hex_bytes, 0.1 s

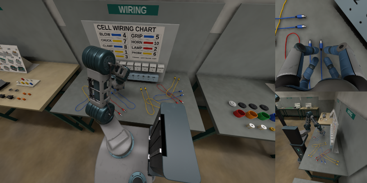R -202 669 569, -36 88 31, 93 34 12, 28, tips 0 -22 155, 24 0 156, 0 24 156, -24 0 156. Base. Head -83 52. Camera 736, 0 78 62, 100 0 0

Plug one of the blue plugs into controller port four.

8317D086685A84F7F6F2A80087A7C173E8007A680073E7A68C38007A6800800800800800
